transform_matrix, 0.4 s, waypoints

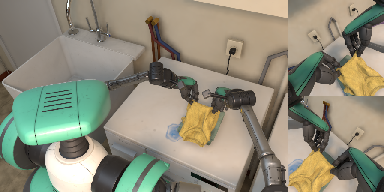R 523 -226 1002, -3 24 -97, 92 38 7, 1, tips 17 37 125, 22 54 127, 2 53 127, -12 47 122, -28 48 110. L 524 -131 1000, -3 -24 -97, -93 36 -6, 0, tips 18 -44 123, 28 -56 126, 5 -54 125, -13 -49 122, -27 -50 109. Base. Camera -197 -417 1831, 57 40 -71, 50 -86 -9
right matrix: -0.389 0.921 -0.027 0.523 0.890 0.384 0.245 -0.226 0.236 0.071 -0.969 1.002; gripper: 0.001; thumb: 0.017 0.037 0.125; index: 0.022 0.054 0.127; middle: 0.002 0.053 0.127; ring: -0.012 0.047 0.122; little: -0.028 0.048 0.110
left matrix: -0.359 -0.933 -0.032 0.524 -0.902 0.356 -0.244 -0.131 0.239 -0.059 -0.969 1.000; gripper: 0.000; thumb: 0.018 -0.044 0.123; index: 0.028 -0.056 0.126; middle: 0.005 -0.054 0.125; ring: -0.013 -0.049 0.122; little: -0.027 -0.050 0.109
base: 0.000 0.000 0.000

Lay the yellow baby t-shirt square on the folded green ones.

right matrix: -0.391 0.920 -0.017 0.573 0.892 0.384 0.238 -0.226 0.226 0.078 -0.971 0.960; gripper: 0.000; thumb: 0.020 0.076 0.106; index: 0.019 0.031 0.116; middle: 0.004 0.041 0.120; ring: -0.012 0.046 0.122
left matrix: -0.364 -0.931 -0.009 0.575 -0.901 0.355 -0.249 -0.130 0.235 -0.082 -0.969 0.959; thumb: 0.020 -0.071 0.108; index: 0.020 -0.036 0.117; middle: 0.005 -0.046 0.120; little: -0.027 -0.051 0.109
